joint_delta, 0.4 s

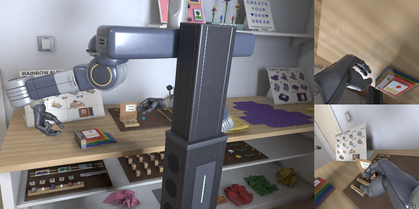R joints 75 28 -71 85 89 -59 -11, 505 -164 84, 0 83 -55, 98 10 15, 19, tips 16 28 124, 24 62 125, 6 63 125, -10 40 66, -21 39 59. L joints 47 73 -89 52 95 -103 71, 463 283 72, -53 -72 -45, -3 -51 86, 10, tips 15 -34 125, 23 -59 125, 6 -59 125, -10 -40 66, -22 -40 59. Torso joints 581. Base. Camera -657 515 556, 79 -53 -30, -54 -84 6

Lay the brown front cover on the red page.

R476507545446502576617499t499502500i500501500m500501500r500500501l500500501 L500499500500500501499500t500500500i500500500m500500500r500500499l500500500 B500500500
